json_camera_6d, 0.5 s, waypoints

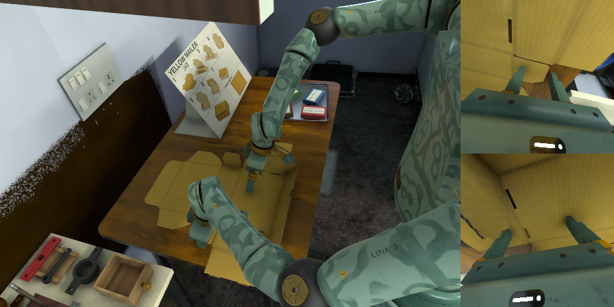R 77 65 944, -8 66 75, -32 69 -65, 110. L -68 220 815, -9 61 78, -31 73 -61, 48. Base. Camera 730, -13 -71 -70
{"right": {"position": [0.077, 0.065, 0.944], "rotation": [0.945, 0.289, -0.153, -0.317, 0.693, -0.647], "gripper": 0.110}, "left": {"position": [-0.068, 0.220, 0.815], "rotation": [0.947, 0.297, -0.121, -0.307, 0.731, -0.609], "gripper": 0.048}, "base": [0.000, 0.000, 0.000]}

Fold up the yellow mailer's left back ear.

{"right": {"position": [0.080, 0.075, 0.955], "rotation": [0.946, 0.285, -0.158, -0.317, 0.693, -0.648], "gripper": 0.110}, "left": {"position": [-0.067, 0.213, 0.820], "rotation": [0.951, 0.287, -0.119, -0.301, 0.758, -0.579], "gripper": 0.048}, "base": [0.000, 0.000, 0.000]}
